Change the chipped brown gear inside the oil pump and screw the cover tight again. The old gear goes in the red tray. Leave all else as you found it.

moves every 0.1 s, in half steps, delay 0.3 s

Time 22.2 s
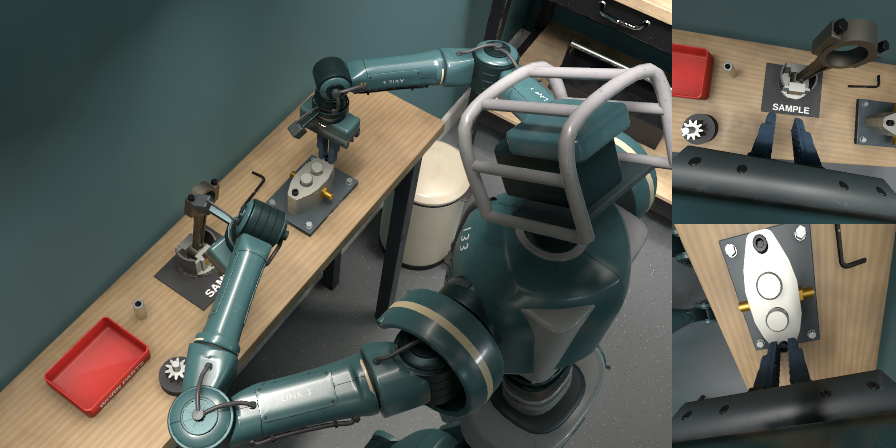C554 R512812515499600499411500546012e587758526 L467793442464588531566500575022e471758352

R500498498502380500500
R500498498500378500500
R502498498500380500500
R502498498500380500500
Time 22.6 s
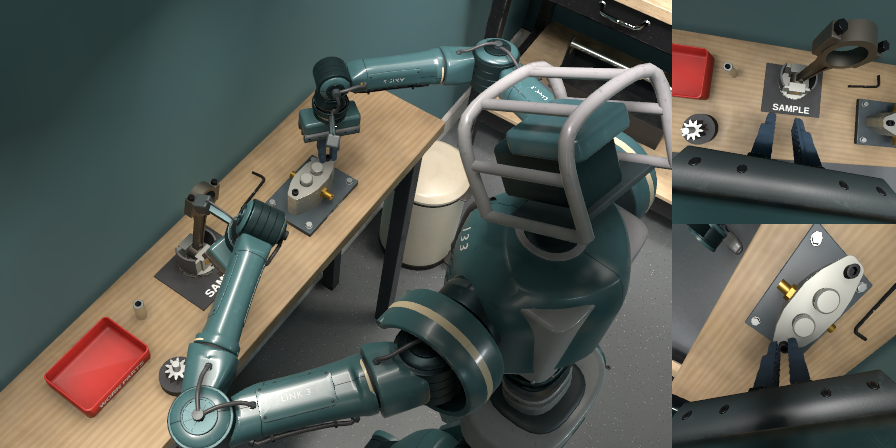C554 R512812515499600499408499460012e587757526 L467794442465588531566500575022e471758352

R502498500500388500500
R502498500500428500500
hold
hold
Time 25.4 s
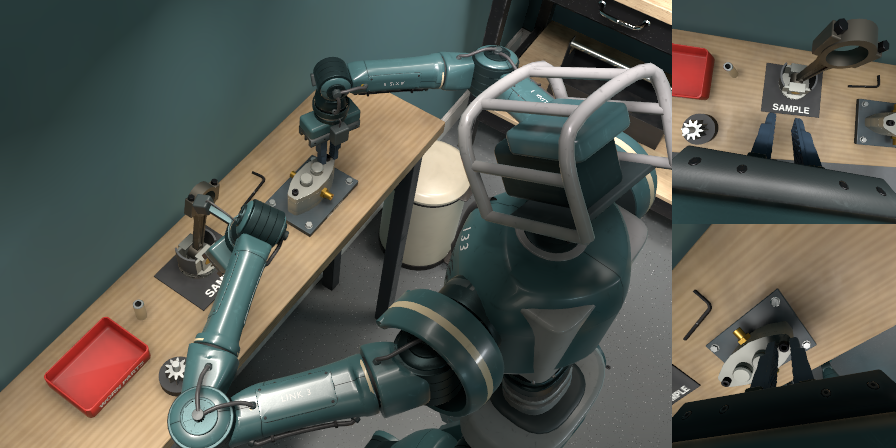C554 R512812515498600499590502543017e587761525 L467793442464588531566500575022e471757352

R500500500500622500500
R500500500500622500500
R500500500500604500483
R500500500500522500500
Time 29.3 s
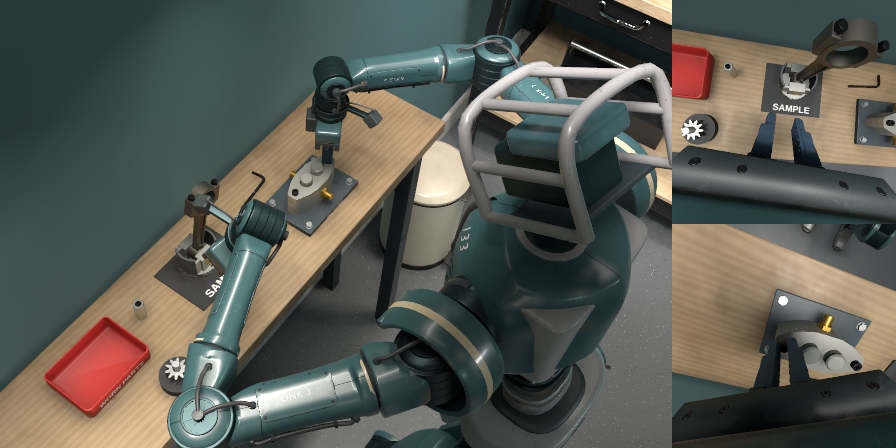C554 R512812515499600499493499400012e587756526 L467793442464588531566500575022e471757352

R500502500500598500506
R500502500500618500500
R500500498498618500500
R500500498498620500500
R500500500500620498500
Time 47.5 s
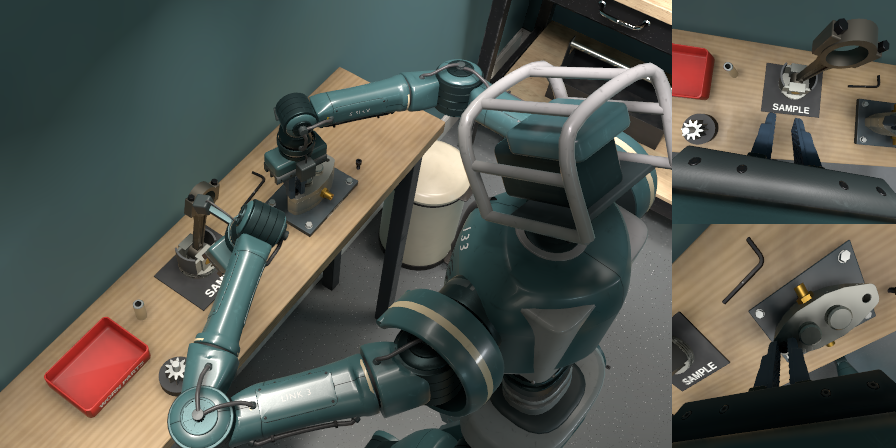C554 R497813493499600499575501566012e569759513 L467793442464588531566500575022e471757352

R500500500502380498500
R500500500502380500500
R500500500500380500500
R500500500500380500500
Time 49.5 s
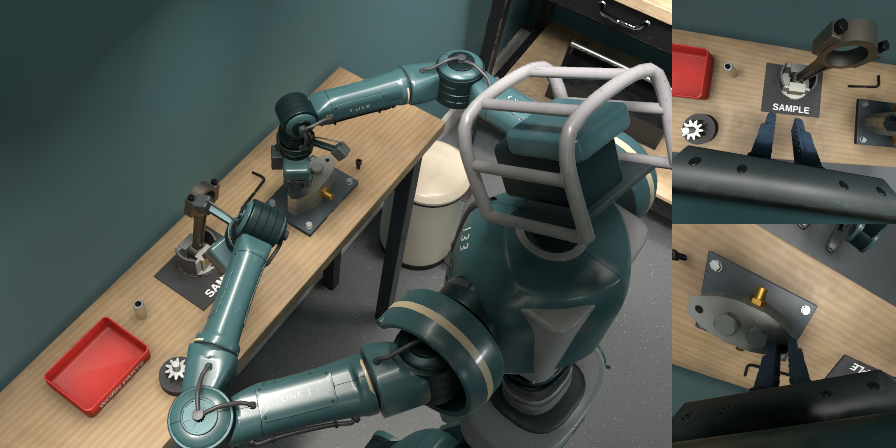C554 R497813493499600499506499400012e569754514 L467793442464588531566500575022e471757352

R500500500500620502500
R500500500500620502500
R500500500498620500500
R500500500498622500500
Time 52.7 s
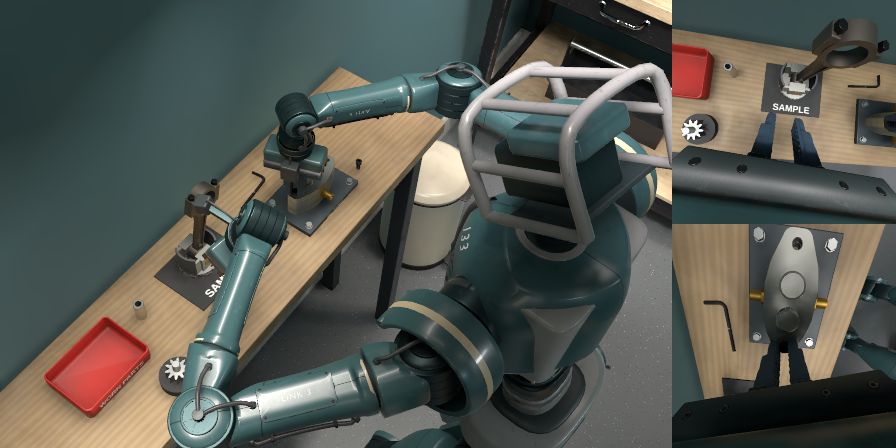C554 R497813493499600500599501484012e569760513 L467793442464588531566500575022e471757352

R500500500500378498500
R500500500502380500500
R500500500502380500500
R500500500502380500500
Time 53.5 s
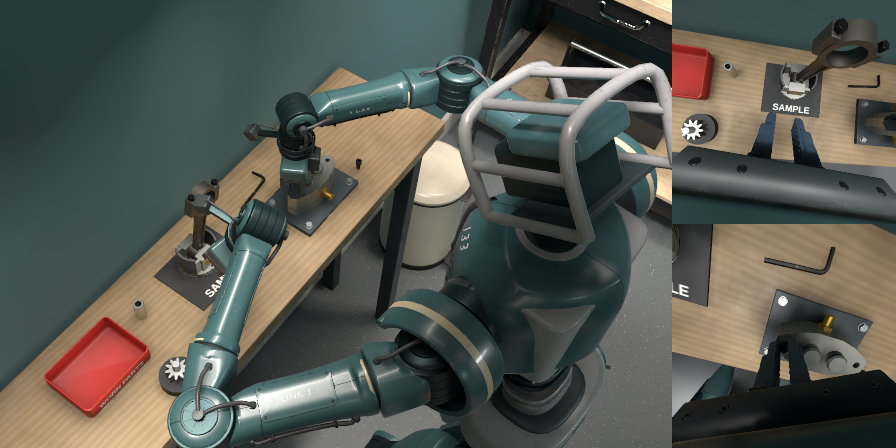C554 R497813493499600500497500600012e569757514 L467793442464588531566500575022e471757352

R500500500502380500500
R500500500502380500500
R500500500502378498500
R500500500500380498500
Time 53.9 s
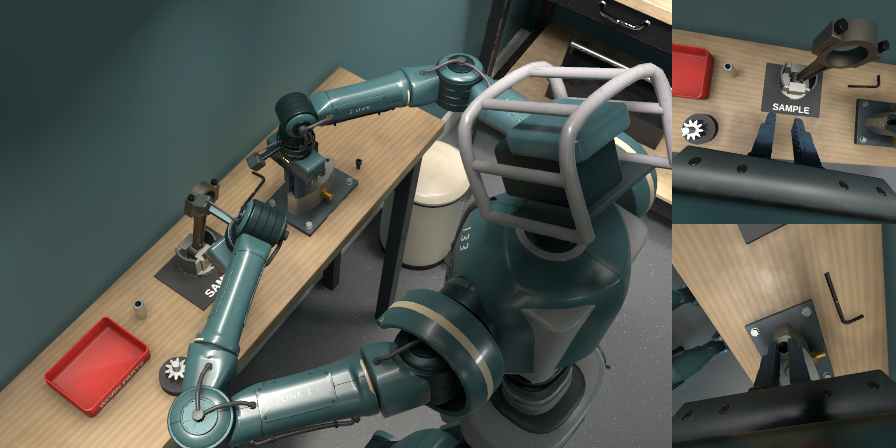C554 R497813493499600500421499561012e569756514 L467793442465588531566500575022e471757352

R500500500500382500500
R500500500500380500500
R500500500502378500500
R500500500502378500500
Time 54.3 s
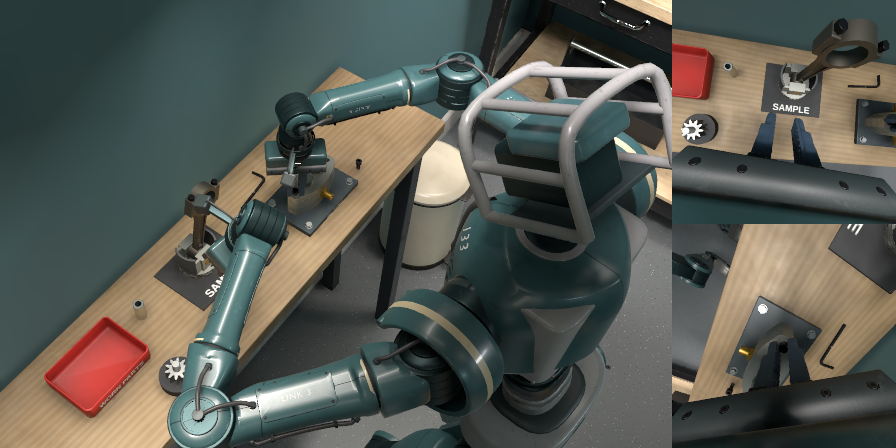C554 R497812493499600500402499478012e569755514 L467793442464588531566500575022e471757352

R500500500502382500500
R500500500502388498500
R500500500502428498500
hold
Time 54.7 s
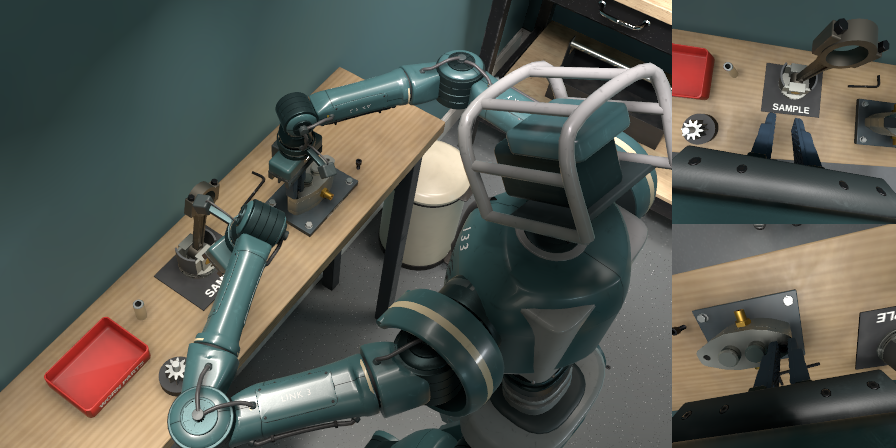C554 R496812493498600500455499411012e569755514 L467793442464588531566500575022e471757352

R500500500500496500500
hold
hold
R500500500500548500510
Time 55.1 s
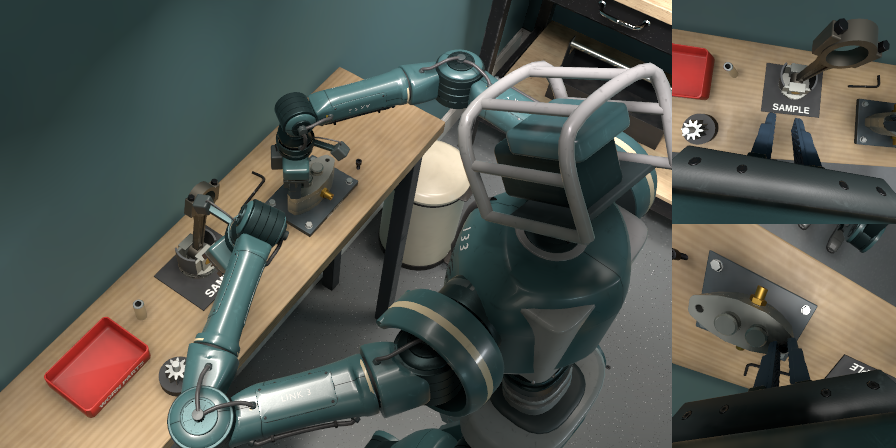C554 R496812493499600500507500400012e569754513 L467793442464588531566500575022e471757352

R500500500500598502505
R500500500500618502500
R500500500498620500500
R500500500498620500500
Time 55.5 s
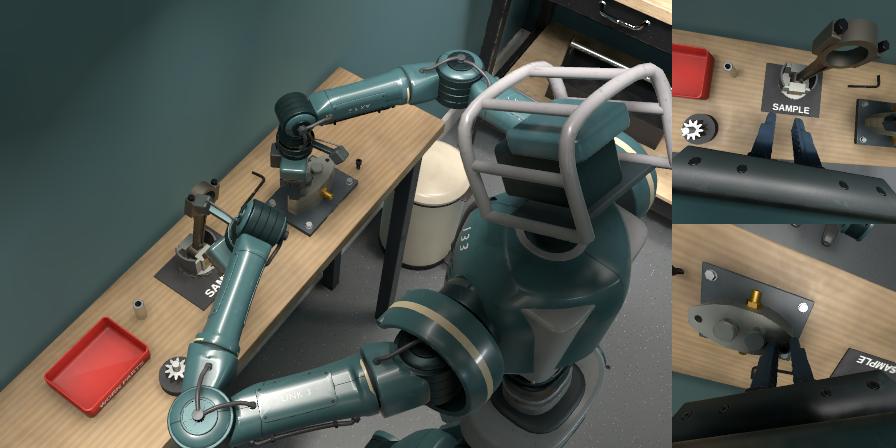C554 R496812493499600500484500401021e569754513 L467793442464588531566500575022e471757352

R500500500498620500500
R502500500500620500500
R500500500500620500500
R500500500500620502500
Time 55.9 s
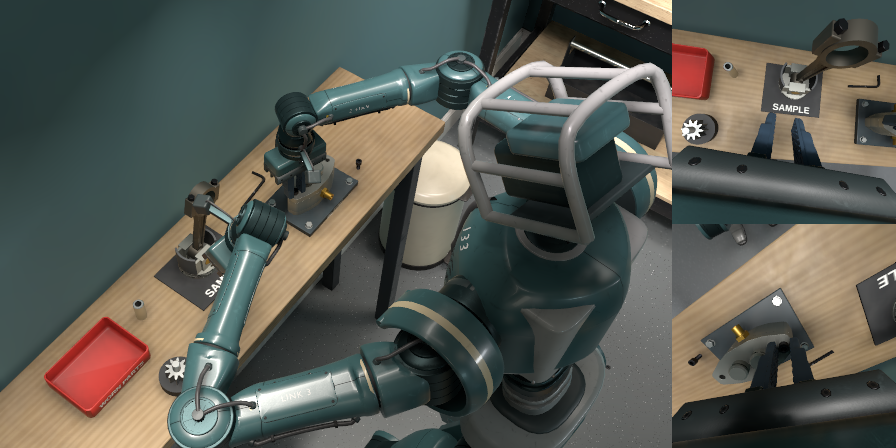C554 R496812493499600500414499450017e569755514 L467793442465588531566500575022e471757352

R500500500498622502500
R500500500498620500500
R500500500498620500500
R500500500500620500500
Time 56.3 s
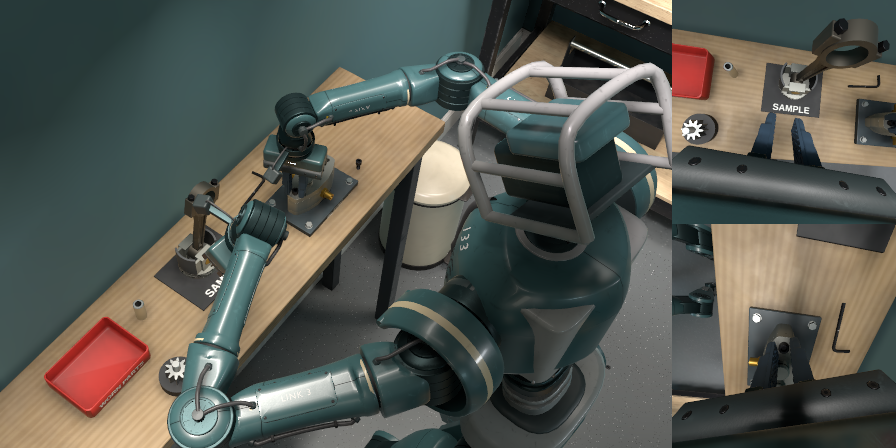C554 R497812493499600500406499534017e569755513 L467794442465588531566500575022e471757352

R500500500500620500500
R500500500500620500500e500510498
R500500500500620500500
R500500500500620502500
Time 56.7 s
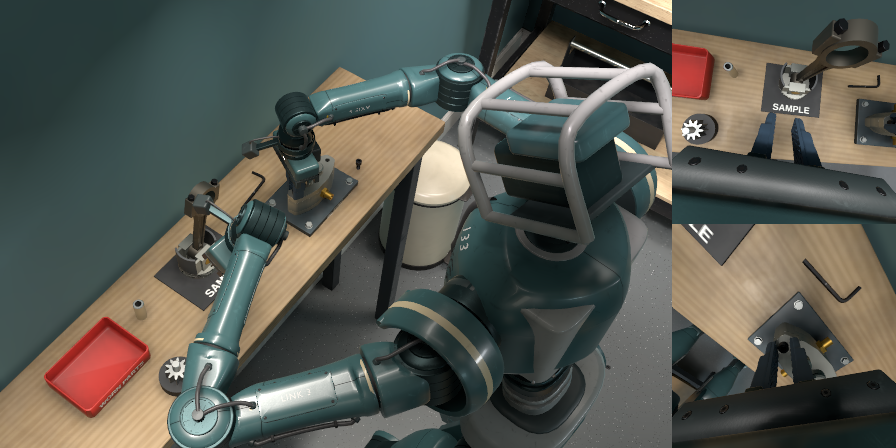C554 R497812493499600500467500594017e569756514 L467793442464588531566500575022e471757352

R500500500500620502500
R500500500498620500500
R500500500498620500500
R500500500500620500500
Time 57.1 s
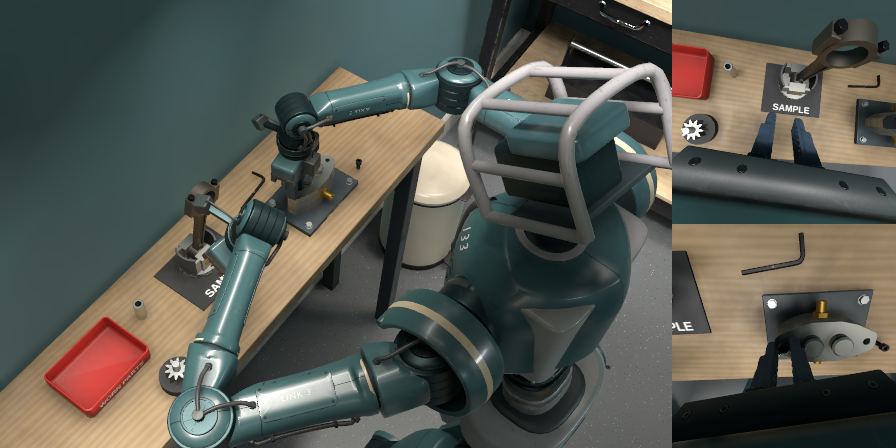C554 R497812493499600500552500586017e569758513 L467793442464588531566500575022e471757352

R500500500500620500500
R500500500498622500500
R500500500498622500500
R500500500500620500500
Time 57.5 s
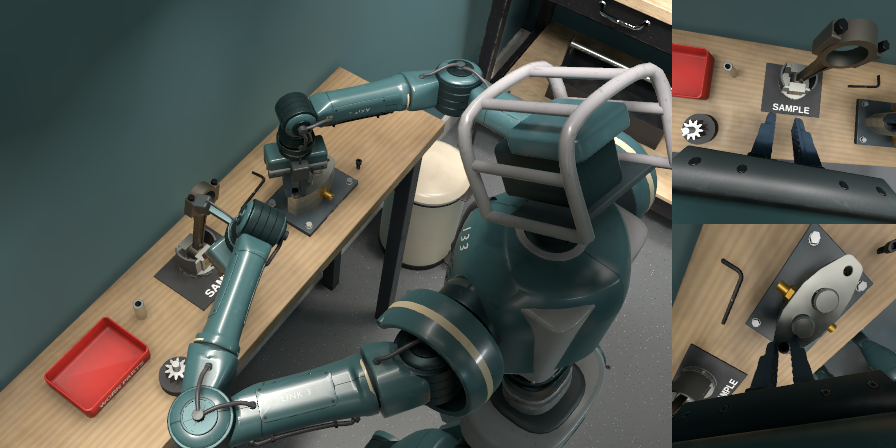C554 R497812493499600500599501516017e569759513 L467793442464588531566500575022e471757352

R500500500500604500483
R500500498500522500500
R500500500500434500500
R500500500500390500500
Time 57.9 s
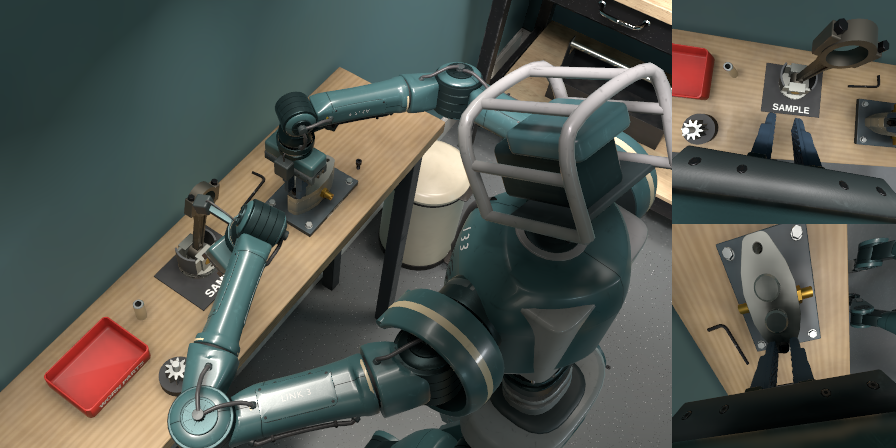C554 R496812493499600500570501428017e569761513 L467793442465588531566500575022e471757352

R500500500502380500500
R500500500502380500500
R500500500502378500500
R500500500500378500500
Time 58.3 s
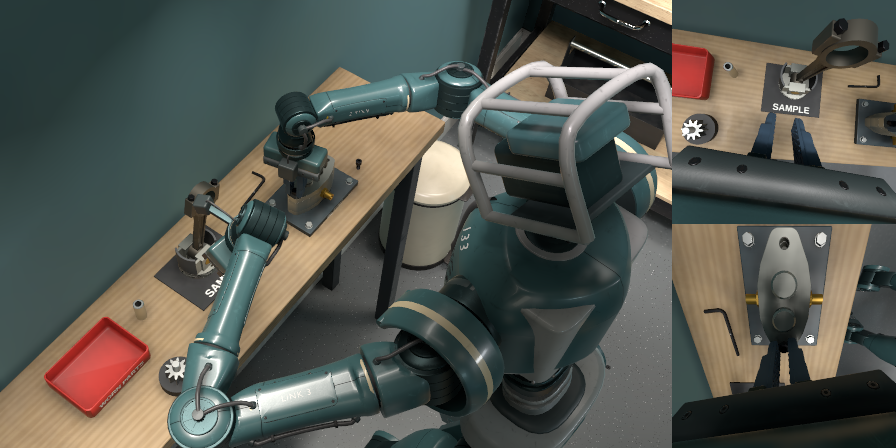C554 R497812493499600499596501473012e569760513 L467793442464588531566500575022e471757352

R500500500500378500500
R500500500502380500500
R500500500502380500500
R500500500502380498500
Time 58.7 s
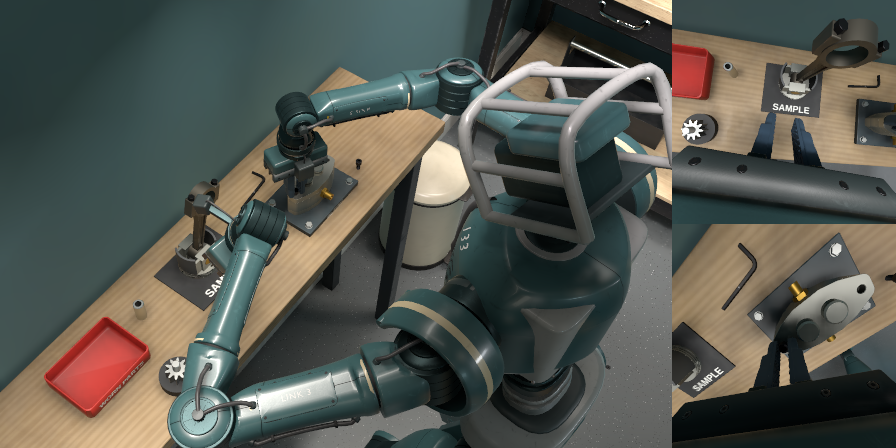C554 R497812493499600500582501557012e569758513 L467793442464588531566500575022e471757352

R500500500502378498500
R500500500502378500500
R500500500500380500500
R500500500500380500500
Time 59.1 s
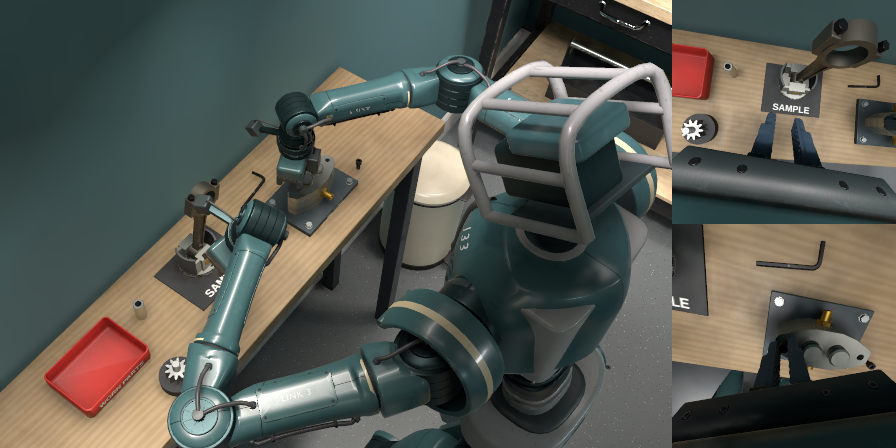C554 R497812493499600500508500600012e569757513 L467793442464588531566500575022e471757352

R500500500500380500500
R500500500502380500500
R500500500502380500500
R500500500502378498500
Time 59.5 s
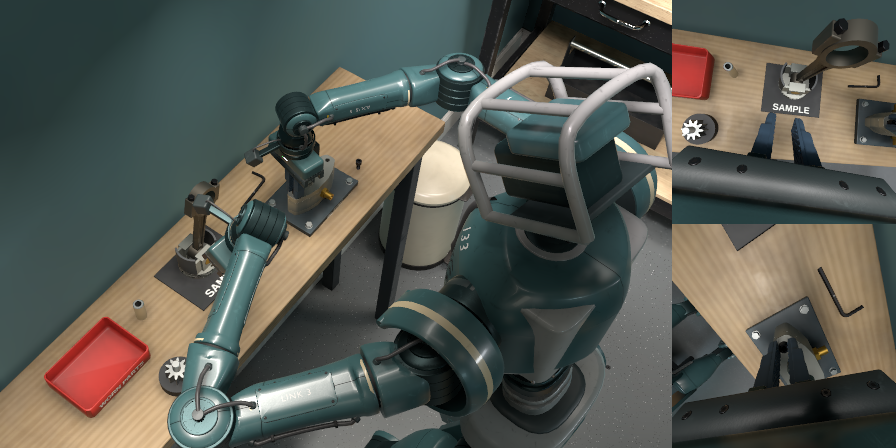C554 R497812493499600500428499570012e569756514 L467793442464588531566500575022e471757352

R500500500500380498500
R500500500500380500500
R500500500502380500500
R500500500502380500500
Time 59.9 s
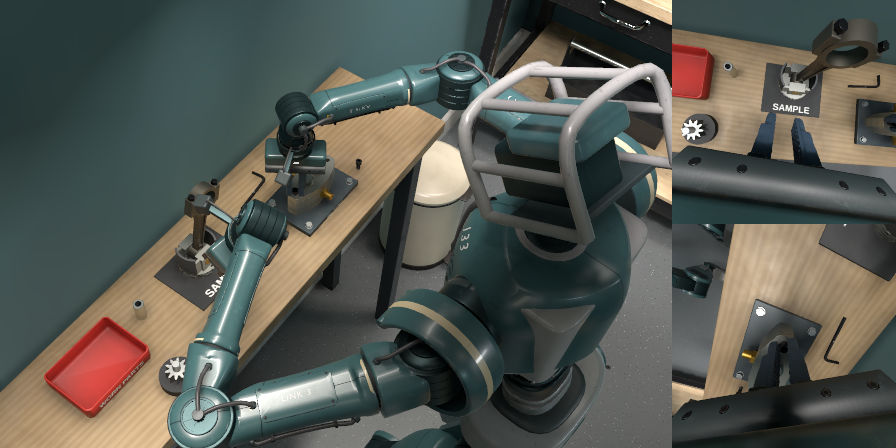C554 R497812493499600500401499489012e569755514 L467793442464588531566500575022e471757352

R500500500502378500500
R500500500502378498500
R500500500502388498500
R500500500500430500500
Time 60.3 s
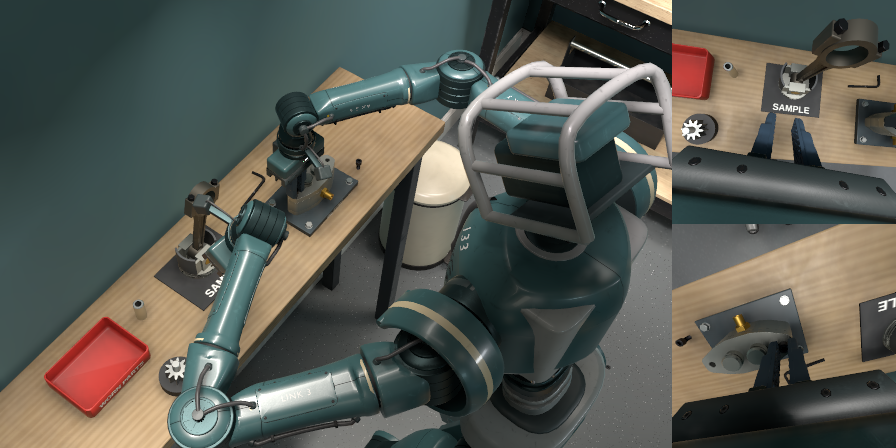C554 R497812493498600500445499417012e569754514 L467793442464588531566500575022e471757352

R500500500500472500500
hold
hold
R500500500500550500510
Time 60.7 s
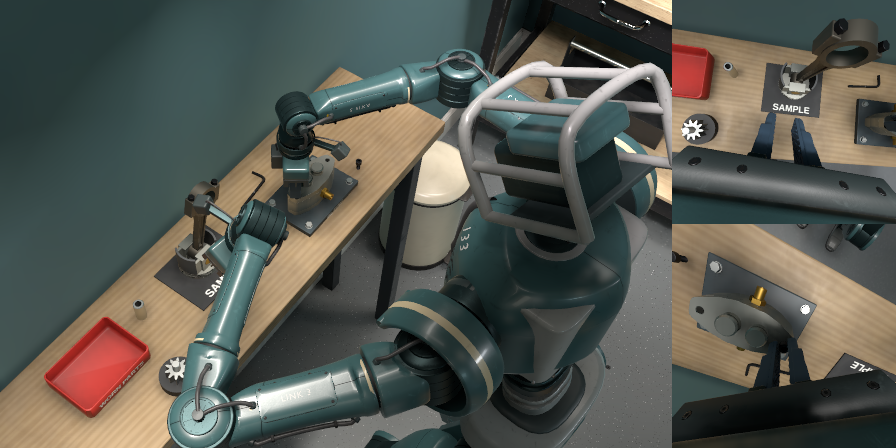C554 R497812493499600499506500400012e569754514 L467793442464588531566500575022e471757352

R500500500500598500506
R500500500500620500500
R500500500498620500500
R500500500498620502500
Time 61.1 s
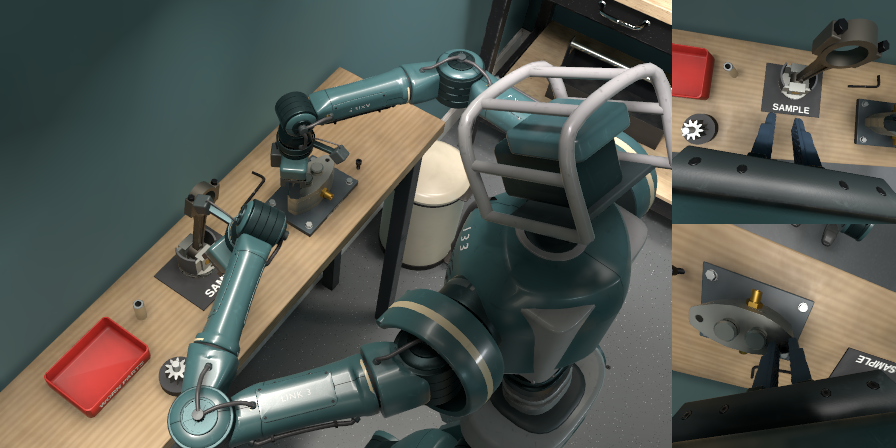C554 R497812493499600500483500401019e569754514 L467793442464588531566500575022e471757352

R500500502500620500500
R500500500500620500500
R500500498498620500500
R502500500498620502500
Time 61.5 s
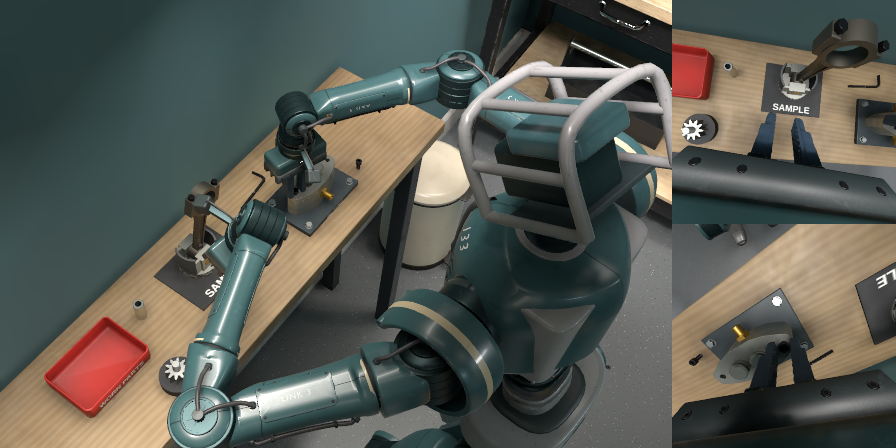C554 R497812493499600500414499450018e569754514 L467793442464588531566500575022e471757352

R500500502500622500500
R500500500500620500500
R500500498500620500500
R500500500500622502500
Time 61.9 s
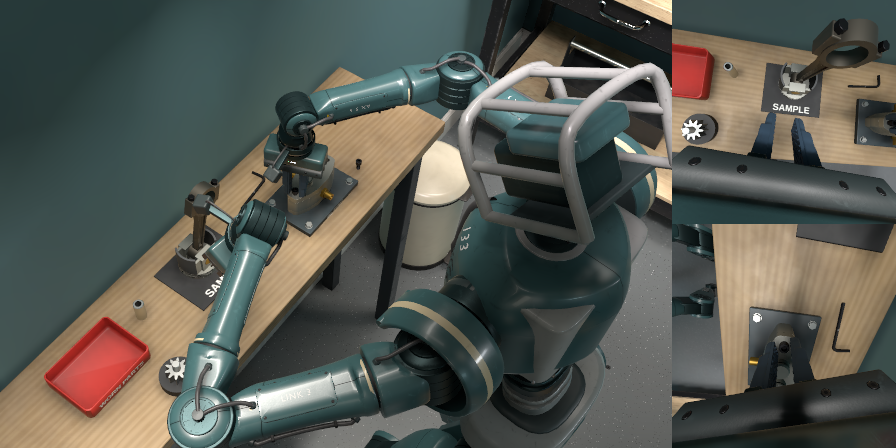C554 R497812493499600500406499534018e569755514 L467793442464588531566500575022e471757352

R500500500498622502500e500514500
R500500500498620500500
R500502500498620500500
R500500500500620500500
